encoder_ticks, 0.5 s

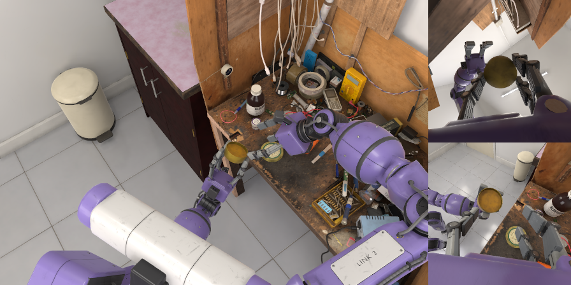R joints 131 86 -105 99 -35 44 -55, 651 -133 132, 14 69 -71, 93 -33 -14, 92. L joints 58 0 -4 54 -13 81 0, 629 -56 74, 30 -34 89, 40 90 20, 65. Torso joints 284. Camera 14 -158 1107, 53 14 -83, 16 -98 -6
3533,3025,854,3172,1652,2544,1424,92,2703,2047,2002,2666,1898,2973,2051,65,284

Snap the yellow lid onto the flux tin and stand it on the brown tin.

3584,3008,784,3160,1465,2485,1419,92,2703,2047,2003,2665,1898,2973,2051,45,284
